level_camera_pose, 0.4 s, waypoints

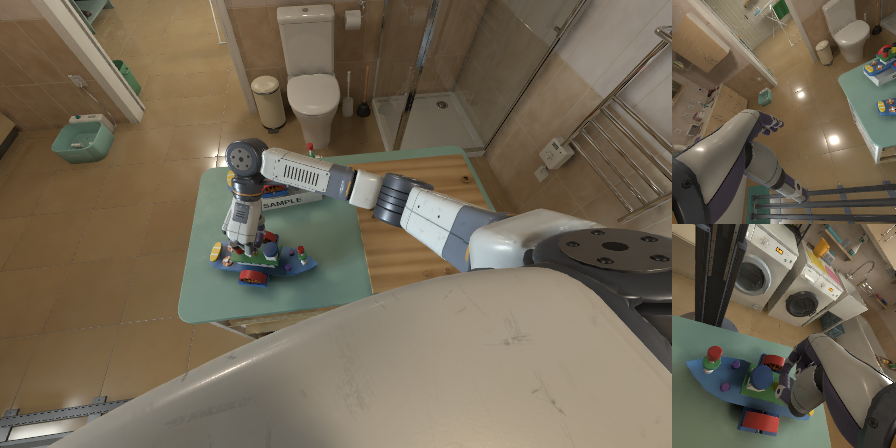R -192 577 273, 0 100 0, -28 0 -96, 0, tips 17 39 106, 19 51 107, 7 45 64, -10 42 57, -22 41 52. L -578 174 1, 0 100 0, 39 0 -92, 96, tips 15 12 123, 21 -106 124, 4 -106 125, -13 -107 122, -28 -104 102. Base. Head -23 60. Camera 707, 0 87 50, 100 0 0
R452644318500600500472500404000t500500500i500500500m500500500r500500500l500500500 L355544250500600500539500408096t500500500i500500500m500500500r500500500l500500500 B500500500 E500500

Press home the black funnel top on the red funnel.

R438644320500600500472500404000t501502499i500498499m499499504r500499503l501500502 E501500
